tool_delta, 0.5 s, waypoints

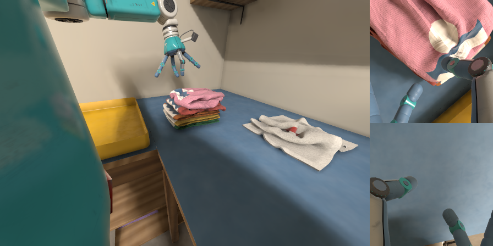R 500 53 -81, 0 100 0, -64 1 -76, 46, tips 0 -30 123, 96 0 108, 0 29 123, -97 0 108. L -22 66 548, 22 96 -14, 42 -23 -88, 36, tips 0 25 123, 96 0 108, 0 -25 123, -96 0 108. Base. Head 52 29. Camera 256, 0 48 88, 100 0 0

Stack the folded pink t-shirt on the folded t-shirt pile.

R500500500500500500501t500500500i500500500m500500500r499500500 L577554517517486502499t500500500i500500500m500500500r500500500
